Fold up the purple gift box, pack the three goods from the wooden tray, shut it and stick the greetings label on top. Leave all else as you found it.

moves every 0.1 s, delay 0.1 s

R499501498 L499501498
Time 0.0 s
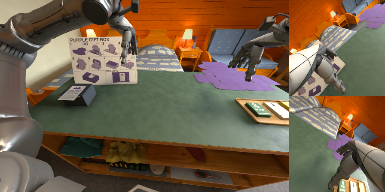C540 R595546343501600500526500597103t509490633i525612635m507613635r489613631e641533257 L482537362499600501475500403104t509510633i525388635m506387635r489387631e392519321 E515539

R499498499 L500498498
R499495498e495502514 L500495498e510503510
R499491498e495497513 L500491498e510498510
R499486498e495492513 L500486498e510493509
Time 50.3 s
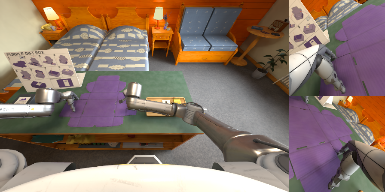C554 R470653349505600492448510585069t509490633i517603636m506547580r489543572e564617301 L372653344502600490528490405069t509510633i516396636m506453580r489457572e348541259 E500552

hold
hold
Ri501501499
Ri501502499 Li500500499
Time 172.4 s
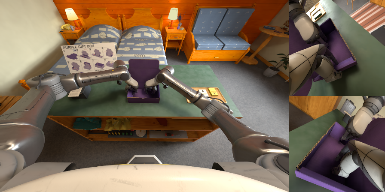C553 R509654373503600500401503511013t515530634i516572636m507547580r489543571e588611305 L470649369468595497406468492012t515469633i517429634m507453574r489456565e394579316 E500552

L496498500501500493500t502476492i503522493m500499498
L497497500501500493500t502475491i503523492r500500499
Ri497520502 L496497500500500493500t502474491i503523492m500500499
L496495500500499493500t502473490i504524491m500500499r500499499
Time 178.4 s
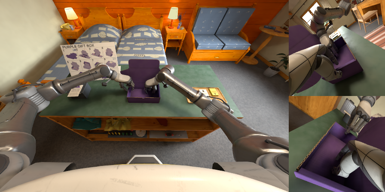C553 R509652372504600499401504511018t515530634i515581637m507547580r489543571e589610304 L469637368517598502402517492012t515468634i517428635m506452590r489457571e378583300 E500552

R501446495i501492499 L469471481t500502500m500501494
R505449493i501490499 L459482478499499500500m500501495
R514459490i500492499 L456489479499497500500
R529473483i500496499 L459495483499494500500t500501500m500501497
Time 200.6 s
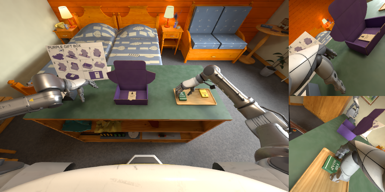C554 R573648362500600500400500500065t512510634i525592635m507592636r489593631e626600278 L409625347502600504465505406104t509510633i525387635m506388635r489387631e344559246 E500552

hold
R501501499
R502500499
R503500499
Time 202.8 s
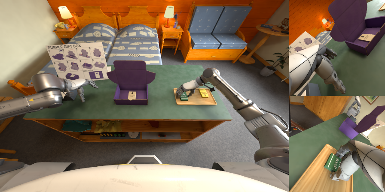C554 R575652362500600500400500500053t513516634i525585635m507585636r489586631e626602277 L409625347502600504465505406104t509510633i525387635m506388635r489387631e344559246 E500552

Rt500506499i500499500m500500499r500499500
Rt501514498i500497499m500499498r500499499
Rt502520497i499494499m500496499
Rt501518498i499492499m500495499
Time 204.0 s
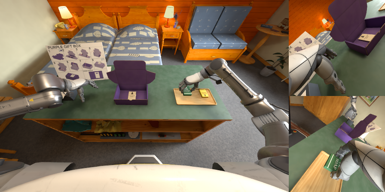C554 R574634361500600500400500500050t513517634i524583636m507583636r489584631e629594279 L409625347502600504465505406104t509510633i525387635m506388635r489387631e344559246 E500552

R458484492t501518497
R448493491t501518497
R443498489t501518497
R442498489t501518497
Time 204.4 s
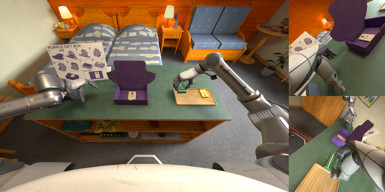C554 R558626359501600500400501500050t513517634i524583636m507583636r489584631e626594284 L409625347502600504465505406104t509510633i525387635m506388635r489387631e344559246 E500552

R443499488t501518497
R443499489t501518497
R443499489t501518497
R443499490t501518497
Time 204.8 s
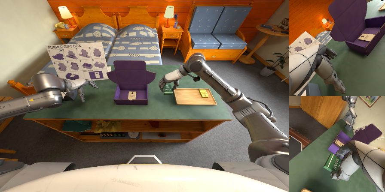C554 R534625355501600500400501500050t513517634i524583636m507583636r489584631e615599291 L409626347502600504465505406104t509510633i525387635m506388635r489387631e344559246 E500552

R443499491t501518497e453510527
R443499496t501518497
R444501502t501518497
R444501507t501518497
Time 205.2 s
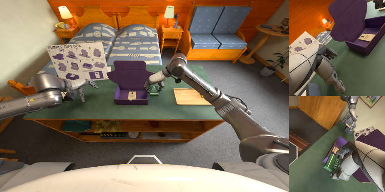C554 R511625352501600499400501500050t513517634i524583636m507583636r489584631e600603300 L409626347502600504465505406104t509510633i525387635m506388635r489387631e345559246 E500552

R444502510t501518497
R444502511t501518497
R445502512t501518497
R455506509t501518497
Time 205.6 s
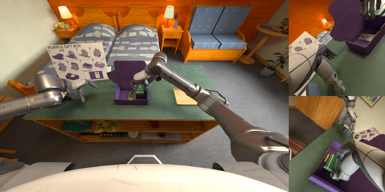C554 R487626356501600499400501500050t513517634i524583636m507583636r489584631e581603309 L409626347502600504465505406104t509510633i525387635m506388635r489387631e345559246 E500552

R473515504t501518497
R490517501t500518497
R500510500t500518497
Rt500518497
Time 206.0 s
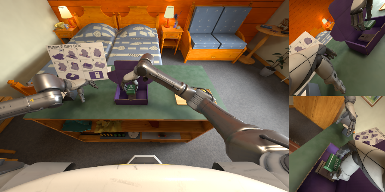C554 R474630359501600499400501500050t513517634i524583636m507583636r489584631e570603312 L409626347502600504465505406104t509510633i525387635m506388635r489387631e345559246 E500552

Rt500518497
Rt500518497
Rt500518497
Rt500518497
R502501498t500518497
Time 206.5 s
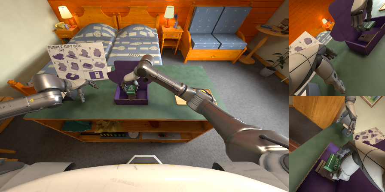C554 R474631359500600500400500500050t513517634i524583636m507583636r489584631e570603312 L409626347502600504465505406104t509510633i525387635m506388635r489387631e345559246 E500552

Rt500518497
Rt500518497
Rt500518497
Rt500518497
R501502498t500518497
R501511498t500518497
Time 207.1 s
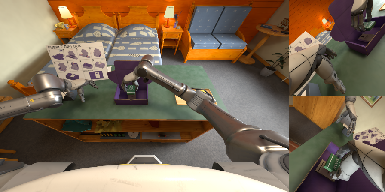C554 R474631359500600500400500500050t513517634i524583636m507583636r489584631e570603311 L409626347502600504465505406104t509510633i525387635m506388635r489387631e345559246 E500552

R501522498t500518497
R501530498t500518497m499493499
R500531498t500518497
R501526498t500518497i500490498
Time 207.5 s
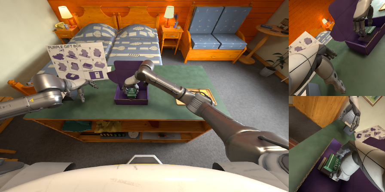C554 R474640359500600500400500500050t513517634i524583636m506583636r489584631e570606309 L409626347502600504465505406104t509510633i525387635m506388635r489387631e345559246 E500552

R501519498t500518497
R501514498t500518497
R501511498t500518497i500491499
R501506498t500518497m500494498
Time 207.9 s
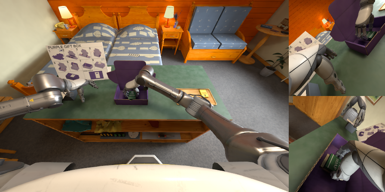C554 R474648359500600500400500500050t513517634i525583635m506583636r489584631e569610307 L409626347502600504465505406104t509510633i525387635m506388635r489387631e345559246 E500552

Rt500518497
Rt500518497
Rt500518497
Rt500514498i499493499m500495499
Rt500505500i500498500m500498500r500499500
Rt500499500i500501500m500501500r500501500
hold
Ri500501500m500501500r500501500
Rt500499500i500501500m500501500r500502500
Rt500497500i500503500m500503500r500503500
Rt499494500i500507500m500506500r500506500
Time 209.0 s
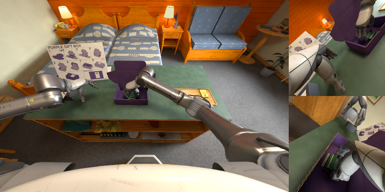C554 R474649359500600500400500500054t513515634i525585636m507585636r489585631e569611306 L409626347502600504465505406104t509510633i525387635m506388635r489387631e345559246 E500552

Rm500506500r500506500
Rt500498500
R501498498
R501485498
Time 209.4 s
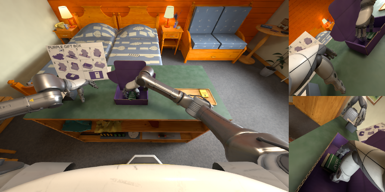C554 R474649359500600500400500500066t512509634i525591636m507591636r489592631e569611306 L409626347502600504465505406104t509510633i525387635m506388635r489387631e345559246 E500552

R501468498
R501455498
R505452497
R518461494
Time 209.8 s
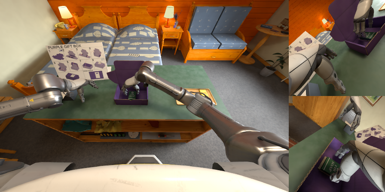C554 R475638359500600500400500501066t512510634i525592636m507592636r489592631e570606309 L409626347502600504465505406104t509510633i525387635m506388635r489387631e345559246 E500552

R533475491
R546488488
R553495486e534501489
R556499486e536503485
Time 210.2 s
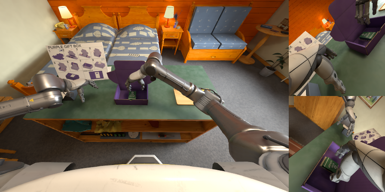C554 R486625357500600501400500501066t512510634i525592636m507592636r489592631e581603309 L409626347502600504465505406104t509510633i525387635m506388635r489387631e345559246 E500552

R557500487
R557501490
R558501495
R557501501
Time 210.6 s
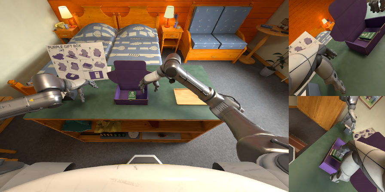C554 R509624352500600501400500500066t512510634i525592636m507592636r489592631e599604300 L409626347502600504465505406104t509510633i525387635m506388635r489387631e345559246 E500552

R557502505
R558503507
R558502508
R558501508
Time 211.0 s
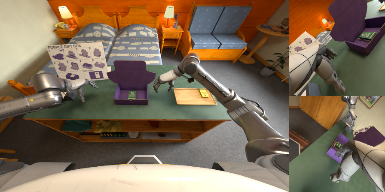C554 R532625354500600500400500500066t512510634i525592636m507592636r489592631e615600291 L409626347502600504465505406104t509510633i525387635m506388635r489387631e345559246 E500552

R557502508
R557502509
R557501508500499500500
R557501508
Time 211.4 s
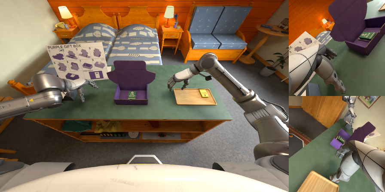C554 R556625358500600500400500500066t512510634i525592636m507592636r489592631e626594284 L409626347502600504465505406104t509510633i525387635m506388635r489387631e344559246 E500552

R556501508
R556501508
R557501508
R557501508
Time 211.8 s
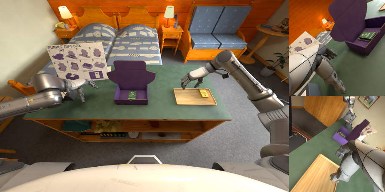C554 R579625362499600500400499499066t512510634i525592636m507592636r489592631e632589279 L409626347502600504465505406104t509510633i525387635m506388635r489387631e344559246 E500552

R556501507
R555501507500500499500
R554503507
R545512505
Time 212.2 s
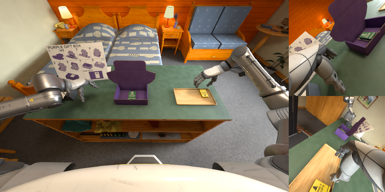C554 R603626366499600500400499499066t512510634i525592636m507592636r489592631e635584279 L409625347502600504465505406104t509510633i525387635m506388635r489387631e344559246 E500552

R532523503
R517531500
R505531499
R498520498
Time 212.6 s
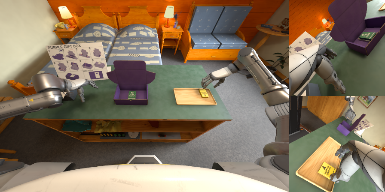C554 R618633368499600500400499499066t512510634i525592636m507592636r489592631e633583281 L409625346502600504465505406104t509510633i525387635m506388635r489387631e344559246 E500552

R498508498
R499501497
hold
R499502498
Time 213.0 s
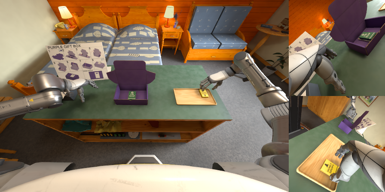C554 R617639368500600500400500499066t512510634i525592636m507592636r489592631e632586281 L409625346502600504465505406104t509510633i525387635m506388635r489387631e344559246 E500552

R499509498
R499518498
R499523497
R499523497
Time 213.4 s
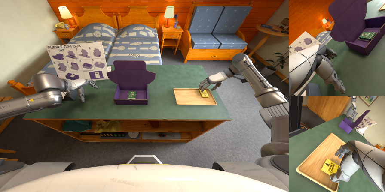C554 R617642369500600500400500499066t512510634i525592636m507592636r489592631e631587282 L409626347502600504465505406104t509510633i525387635m506388635r489387631e344559246 E500552

R499521497
R498519498
R497512498
hold
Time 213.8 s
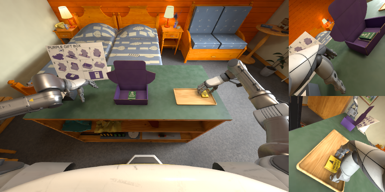C554 R617651369500600499400500499066t512510634i525592636m507592636r489592631e628591283 L409625347502600504465505406104t509510633i525387635m506388635r489387631e344559246 E500552

R499500497
hold
hold
hold
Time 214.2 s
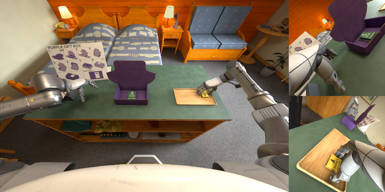C554 R617652368500600499400500499066t512510634i525592636m507592636r489592631e628591283 L409626347502600504465505406104t509510633i525387635m506388635r489387631e344559246 E500552

R497499499
R496498499
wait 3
Rt501503500i500497500m500497500r500497500
Rt501506500i500494500m500493500r500493500
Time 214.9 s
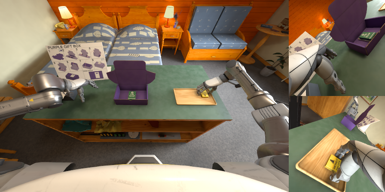C554 R617652369500600499400500499066t512510634i525592636m507592636r489592631e628591283 L409625347502600504465505406104t509510633i525387635m506388635r489387631e344559246 E500552

Rt502509500i500491500m500490500r500491500
Rt502510500i500490500m500489500r500490500
Rt502510500m500494500r500495500
Rt500498500i500498500m500499500r500495500
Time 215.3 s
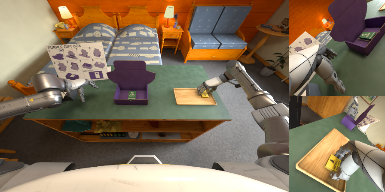C554 R617652369500600499400500499048t513518634i525582636m507582636r489583631e628591283 L409625347502600504465505406104t509510633i525387635m506388635r489387631e344559246 E500552

Rt500505499i499497499m500498499r500499500
Rt501512498i499493499m500496499r500498500
Rt501519496i499492498m500495498r500498499
Rt501518497
Rt501519497i499490498m500493498
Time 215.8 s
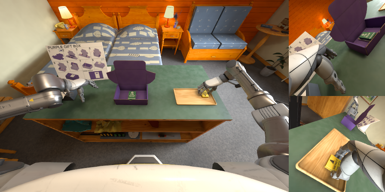C554 R617652369500600499400500499045t513519634i525580635m507581635r489581631e628591283 L409626347502600504465505406104t509510633i525387635m506388635r489387631e344559246 E500552

Rt501518497
R498494498t501518497r500498500
R499482498t501518497
R499467498501501500500t501518497
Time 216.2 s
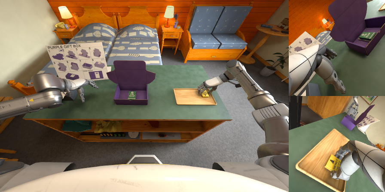C554 R617651369500600499400500499045t513519634i525580635m507580635r489581631e628591283 L409626347502600504465505406104t509510633i525387635m506388635r489387631e344559246 E500552

R498453498t501518497
R493450497t501518497
R486456496t501518497
R475469494t501518497
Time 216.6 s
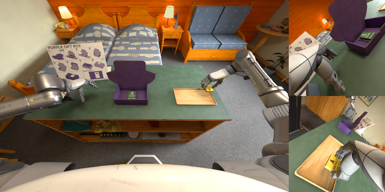C554 R615632369501600500400501499045t513519634i525580635m507580635r489581631e633585281 L409625347502600504465505406104t509510633i525387635m506388635r489387631e344559246 E500552

R462483492t501518497e487501519
R452493491t501518497e485507518
R447497490t501518497
R445499489t501518497
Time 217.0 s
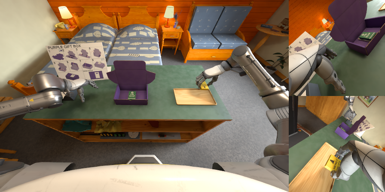C554 R599626366501600500400501500045t513519634i525580635m507580635r489581631e634584279 L409626347502600504465505406104t509510633i525387635m506388635r489387631e344559246 E500552

R444500489t501518497
R444500490t501518497
R444500490t501518497i500490499
R443500489t501518497
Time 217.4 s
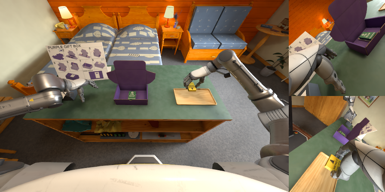C554 R576625362501600500400501500045t513519634i525580635m507580635r489581631e631590280 L409626347502600504465505406104t509510633i525387635m506388635r489387631e344559246 E500552

R444500489t501518497m499494499
R444499489t501518497
R445499489t501518497
R444499490t500518497
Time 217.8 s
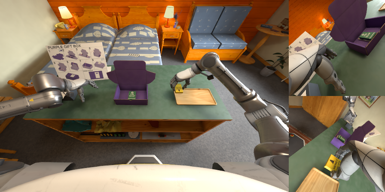C554 R553625358501600500400501500045t513519634i525580636m506580636r489581631e625595285 L409626347502600504465505406104t509510633i525387635m506388635r489387631e344559246 E500552

R444500489t500518497
R445499489t500518497
R445499489t500518497
R445499491t500518497
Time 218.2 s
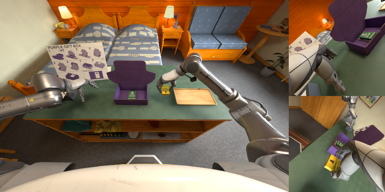C554 R530625354501600500400501500045t513519634i525580636m506580636r489581631e615600292 L409626347502600504465505406104t509510633i525387635m506388635r489387631e345559246 E500552

R444500493500501501500t500518497
R445500497t500518497
R445501502t500518497
R445502507t500518497
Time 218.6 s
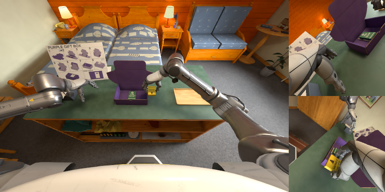C554 R507625352500600499400500501045t513519634i525580636m506580636r489581631e600603301 L409626347502600504465505406104t509510633i525387635m506388635r489387631e345559246 E500552

R445502510501500500500t500518497
R446502511t500518497m500494499
R447502511t500518497
R455506509t500518497
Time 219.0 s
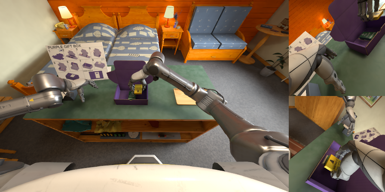C554 R484625357501600499400501501045t513519634i525580636m506580636r489581631e581602310 L409626347502600504465505406104t509510633i525387635m506388635r489387631e345559246 E500552

R473514505t500518497
R489517502t500518497
R499511500t500518497i499490498r500497499
R502504499t500518497
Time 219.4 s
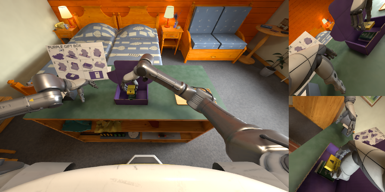C554 R474630359501600500400501501045t513519634i525580636m506580636r489581631e570602312 L409626347502600504465505406104t509510633i525387635m506388635r489387631e345559246 E500552

Rt500518497
Rt500519496r500498500
R501506498t500519496
R501519498t500519496e488505498
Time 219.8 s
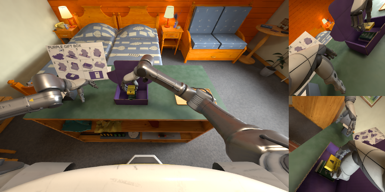C554 R474631360500600500400500501045t513519634i525580636m506580636r489581631e570603312 L409626347502600504465505406104t509510633i525387635m506388635r489387631e345559246 E500552

R501528498t500518497
R501527498t500518497
R501521498t500518497
R501516498t500519497
